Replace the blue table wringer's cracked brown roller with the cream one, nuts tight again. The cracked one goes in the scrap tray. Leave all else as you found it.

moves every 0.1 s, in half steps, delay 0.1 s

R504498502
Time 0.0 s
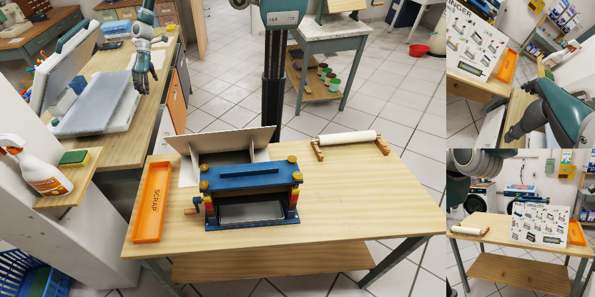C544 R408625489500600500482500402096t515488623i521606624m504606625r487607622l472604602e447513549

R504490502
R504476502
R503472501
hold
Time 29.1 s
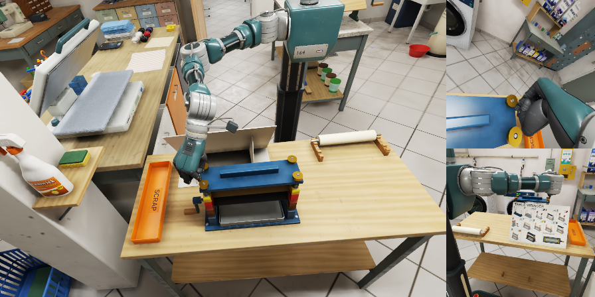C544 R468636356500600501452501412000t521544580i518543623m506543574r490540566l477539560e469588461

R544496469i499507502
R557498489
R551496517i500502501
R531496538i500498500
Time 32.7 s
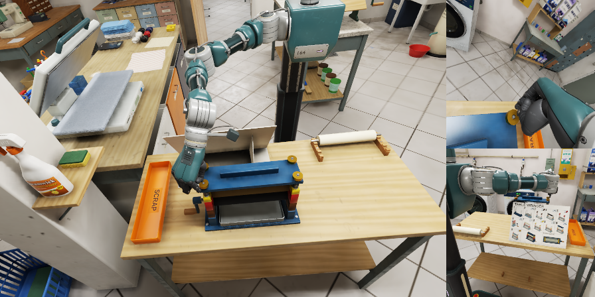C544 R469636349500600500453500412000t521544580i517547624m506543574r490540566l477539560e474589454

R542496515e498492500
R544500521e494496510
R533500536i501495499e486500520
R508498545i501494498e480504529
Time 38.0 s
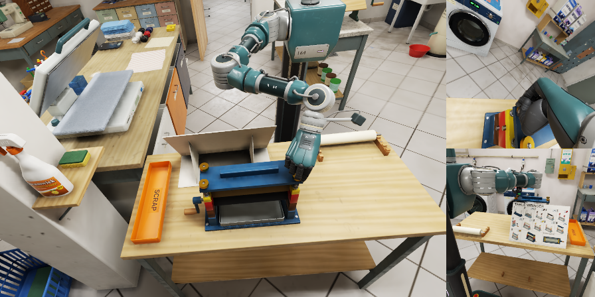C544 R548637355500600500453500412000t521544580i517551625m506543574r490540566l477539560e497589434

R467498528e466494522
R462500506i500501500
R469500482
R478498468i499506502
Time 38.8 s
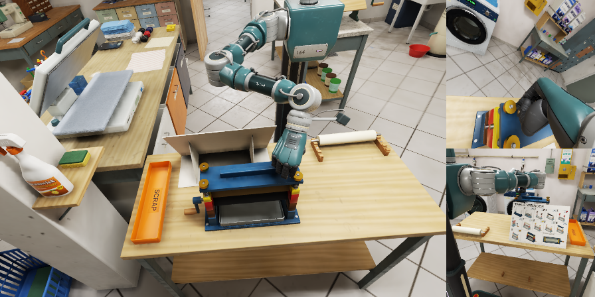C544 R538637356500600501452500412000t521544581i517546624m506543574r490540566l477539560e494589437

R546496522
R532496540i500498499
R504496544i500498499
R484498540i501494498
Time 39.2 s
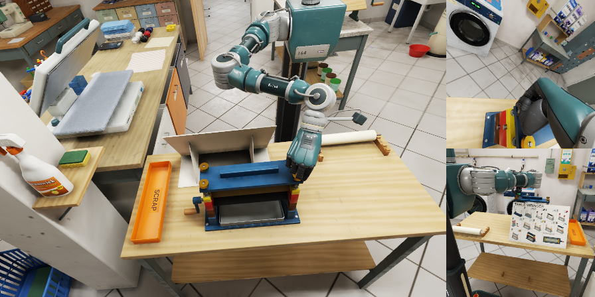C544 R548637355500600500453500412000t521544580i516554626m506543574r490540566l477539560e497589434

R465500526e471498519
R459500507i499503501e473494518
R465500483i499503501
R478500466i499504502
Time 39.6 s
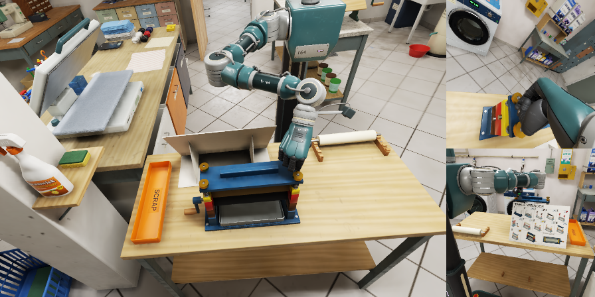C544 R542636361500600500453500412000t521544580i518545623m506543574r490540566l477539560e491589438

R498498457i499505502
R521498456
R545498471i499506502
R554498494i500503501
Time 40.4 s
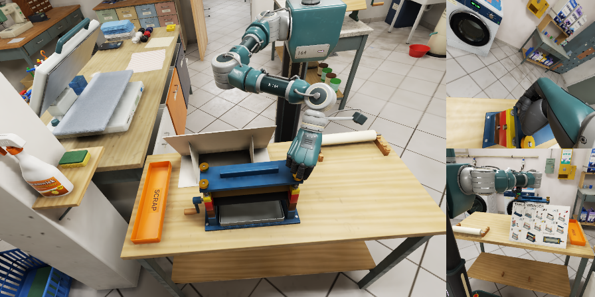C544 R548636356500600500453500412000t521544580i517550625m506543574r490540566l477539560e497589434

R468500524e471496519
R462498506e473496518
R468498485
R476500466i499502501
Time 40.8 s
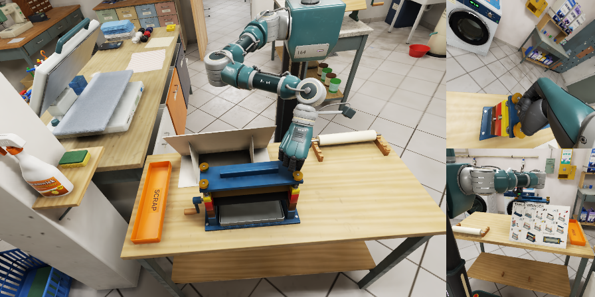C544 R544636361500600500453500412000t521544580i518545623m506543574r490540566l477539560e491588438

R496498456i498507502
R519498457i498509503
R544496469i498509503
R555498491i499506502
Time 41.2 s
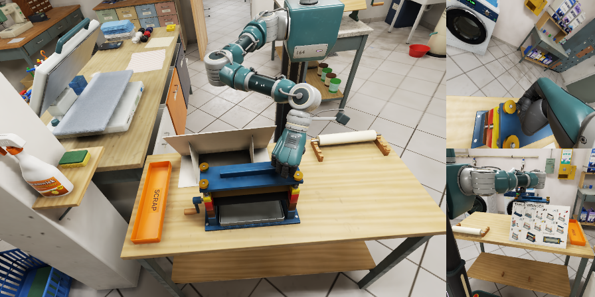C544 R538636356500600501452501412000t521544580i518545623m506543574r490540566l477539560e493588437

R548496520i499503501
R529496539i499500500
R501496543i501494498
R484498538i501492498
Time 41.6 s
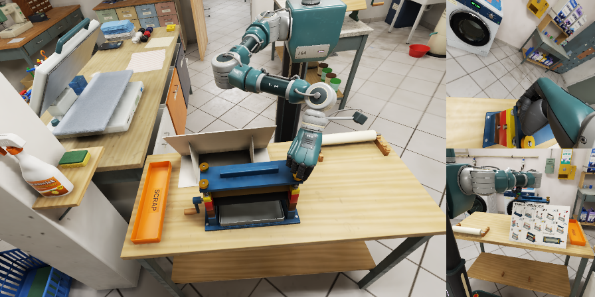C544 R548636356500600500453500412000t521544580i516556627m506543574r490540566l477539560e497589434

R463500529i501492498
R457500510i500499500e473494518
R466500485i500499500
R480498466
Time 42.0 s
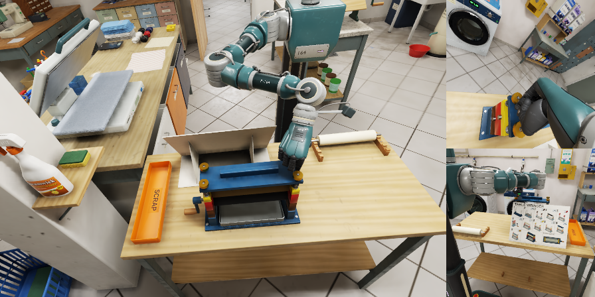C544 R543636361500600500453500412000t521544580i518546624m506543574r490540566l477539560e491589438

R501500459i499503501
R521498458i499504502
R545496471i499505502
R554498492i500502500
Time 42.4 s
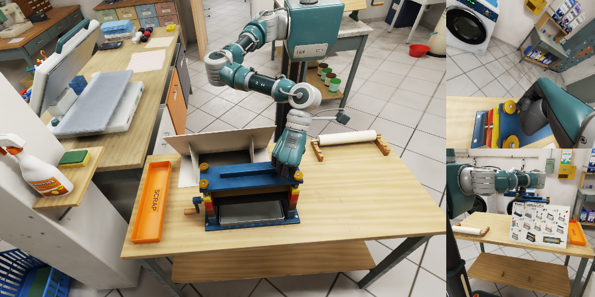C544 R538636355500600500452500412000t521544580i517548625m506543574r490540566l477539560e493588437

R548498520
R532496540
R507496548
R486498540i499502501
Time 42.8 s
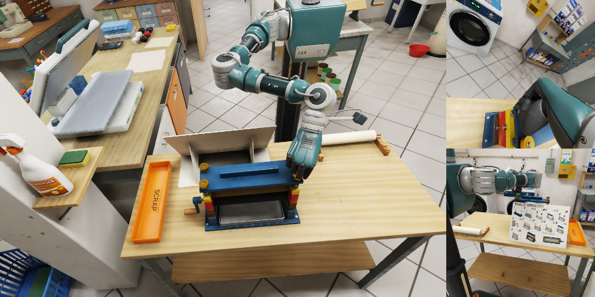C544 R548636355500600500453500412000t521544580i518547624m506543574r490540566l477539560e497589434

R472500523i499502501e471496519
R464500504i500501500e477496515
R468500485e488498509
R475498469i500503501e503500497
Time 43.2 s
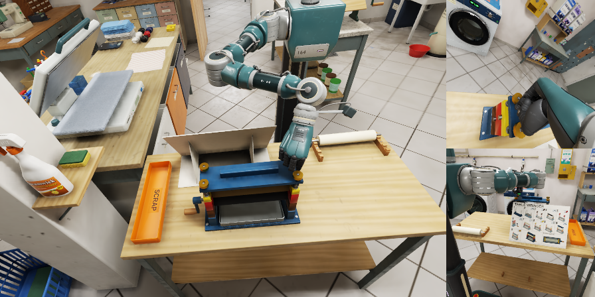C544 R543636361500600500453500412000t521544580i518544623m506543574r490540566l477539560e491588438

R494498456i499504502e518498488
R514498452i499505502
R516498462i499506502
R503500477i499505501
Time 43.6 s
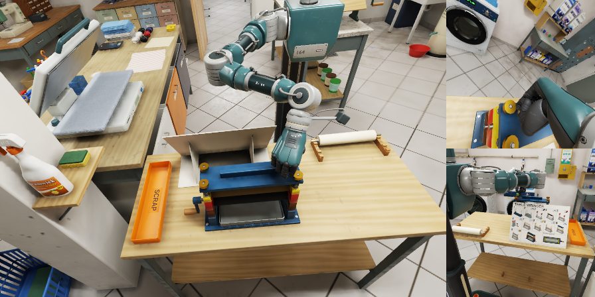C544 R538636355500600501452501412000t521544581i517547624m506543574r490540566l477539560e493588437

R492498492
Ri500502501
hold
Ri500499500
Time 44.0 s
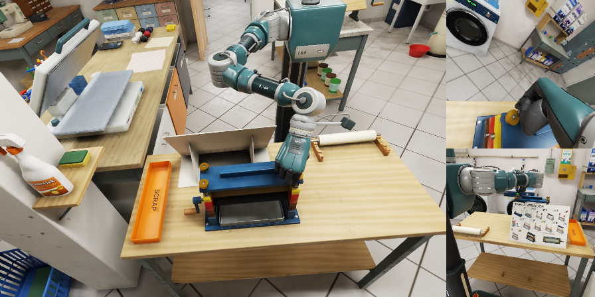C544 R539636351500600500453500412000t521544580i517548625m506543574r490540566l477539560e495588436

R504498501i500499500
R510498506
R520496514
R532496515
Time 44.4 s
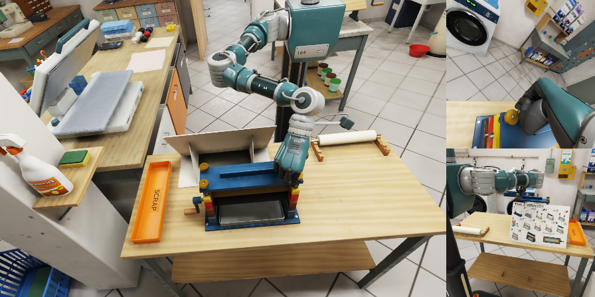C544 R539636351500600500453500412000t521544580i517548625m506543574r490540566l477539560e495588436

R541496511
R542498515
R537498528i500497499
R520498543
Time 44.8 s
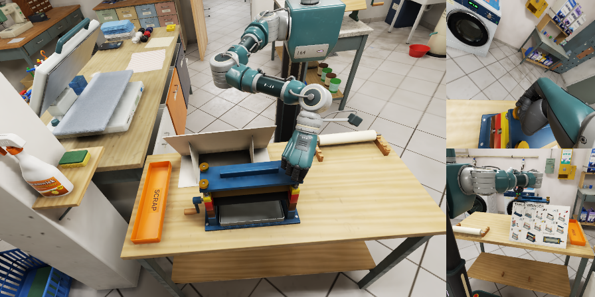C544 R545636353500600500453500412000t521544580i516554626m506543574r490540566l477539560e497589434

R498500548i501494498e475498516
R474500539i501494498e466496522
R457500520i501494498e468498522
R460500495i500496499e482500512
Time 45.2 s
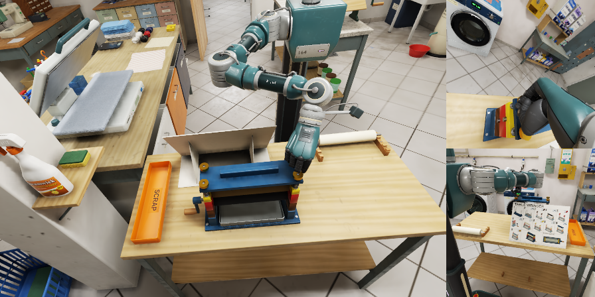C544 R546635360500600500453500412000t521544580i517548624m506543574r490540566l477539560e493588437

R471500474i500497499
R492500463i500501500
R511498459i499503501
R532496462i499507504
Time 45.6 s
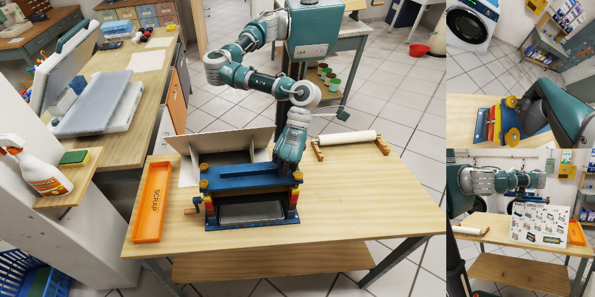C544 R538636358500600501453501412000t521544580i519537620m506543574r490540566l477539560e491588438

R554498475i498510505
R562508500i498508503
R547512526i499506502
R520512545i499506502
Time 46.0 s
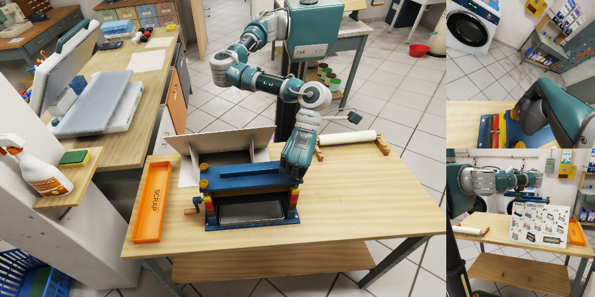C544 R545634352500600500453500412000t521544580i517547624m506543574r490540566l477539560e498588434

R492498547i500502501
R473496537i500498499e466496522
R461498519e471494519
R464498496i500499500e482494512
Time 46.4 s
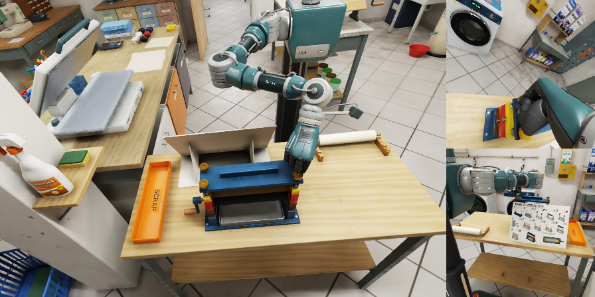C544 R546636360500600500453500412000t521544580i518547624m506543574r490540566l477539560e493589437

R471500474
R489500461
R511500459i499505502
R522498460i499506502
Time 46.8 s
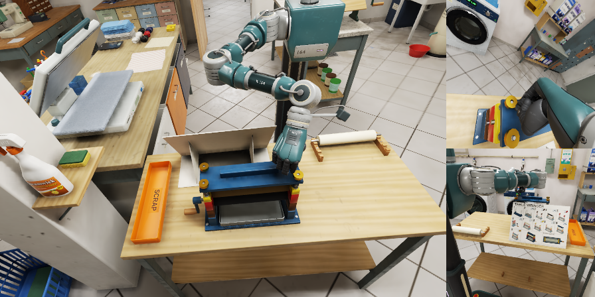C544 R538636357500600500452500412000t521544580i518544623m506543574r490540566l477539560e491588438

R513496466
R499482480
R494462493i500501500
R495454515i499500500
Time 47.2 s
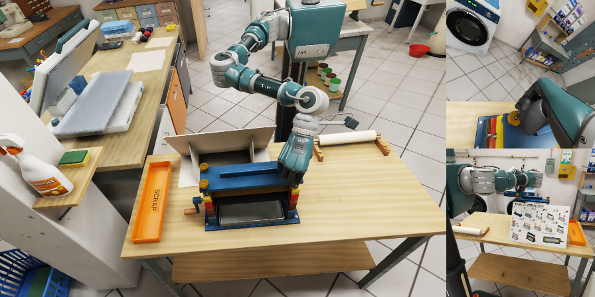C544 R540635350500600501453501412000t521544580i517548625m506543574r490540566l477539560e496588435

R498464544i500501500
R497482568e459490528
R496496581i500501500e454492533
R496510573e460504532
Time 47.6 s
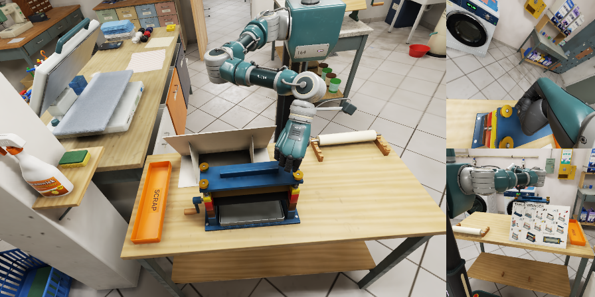C544 R539628355500600500453500412000t521544580i517547624m506543574r490540566l477539560e491585438

R498524548e476514520
R501534522i500502501
R502542510
R503530503
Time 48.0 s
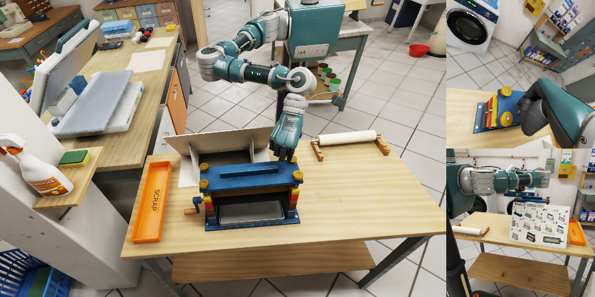C544 R538632367500600500453500412000t521544580i518546624m506543574r490540566l477539560e485587443

hold
hold
R503498503
hold
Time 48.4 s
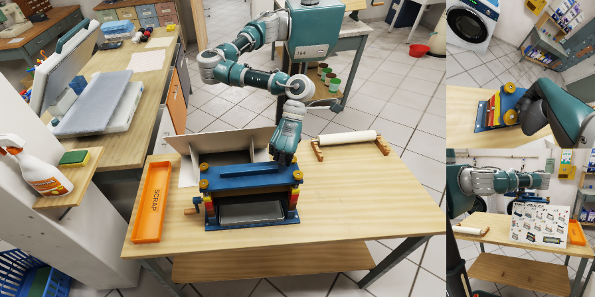C544 R538636367500600500453500412000t521544580i518548625m506543574r490540566l477539560e485588443

R505500503
R514502509
R526504515
R536502514
R542500513
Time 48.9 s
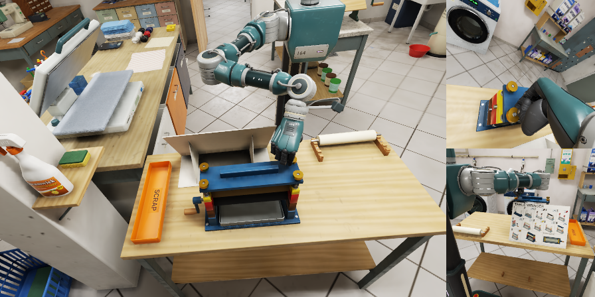C544 R540637369500600500453500412000t521544580i518549625m506543574r490540566l477539560e486589442

R540500524i500496499
R533500538i500495498
R510500545i500494498
R485500544
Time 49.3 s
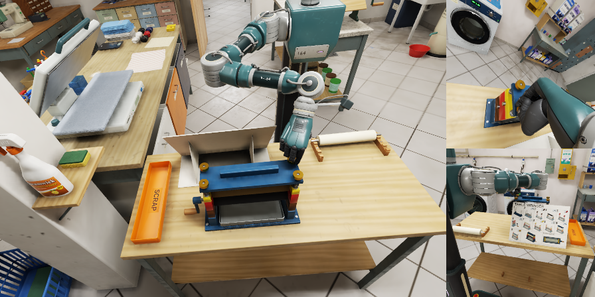C544 R546637371500600500453500412000t521544580i517554626m506543574r490540566l477539560e489589440

R463500527i500495499e471496525
R457498508i500497499e471490525
R465498483i500499500
R480500468
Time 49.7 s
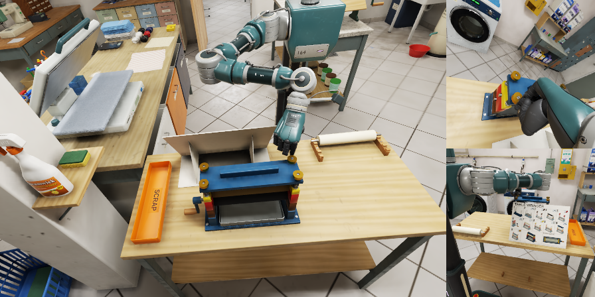C544 R542637378500600500453500412000t521544580i518544623m506543574r490540566l477539560e483589445

R501500461i500502501
R521498458i499504502
R542498468i499506502
R557500489i499504501
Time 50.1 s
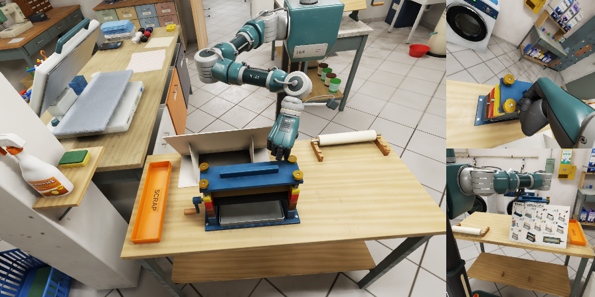C544 R537637373499600501452500412000t521544580i518543623m506543574r490540566l477539560e484589444

R552498519
R532496542i499500500
R504496546i500498500
R482498541i500497499
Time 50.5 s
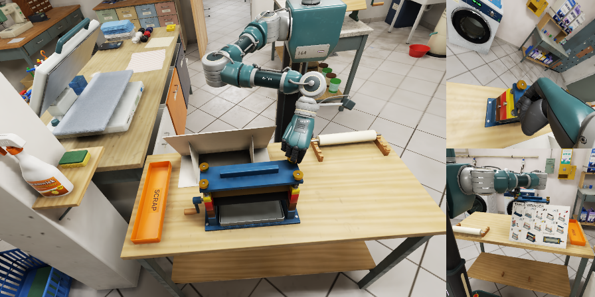C544 R547637371500600500453500412000t521544580i517551625m506543574r490540566l477539560e489589440

R464500524
R461498507e474492522
R470498484
R478498466i500502501
